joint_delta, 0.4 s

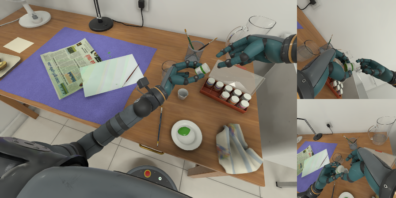R joints 62 48 -40 103 84 -72 64, 484 -84 1004, -17 74 -66, 98 3 -22, 29, tips 15 16 124, 15 77 126, 6 44 74, -10 40 66, -21 39 60. L joints 7 19 -34 113 -21 -11 137, 468 -35 951, 33 -92 20, -94 -34 1, 22, tips 15 -27 124, 23 -63 126, 6 -65 125, -10 -42 56, -22 -41 51. Torso joints 654. Camera 119 21 1281, 50 17 -85, 32 -95 0

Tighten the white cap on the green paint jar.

R570455470437509424391501t500500500m500500500r500500500l500500500 L500500500501500500500485t502481494i499512496m500510496r500500500l501500500
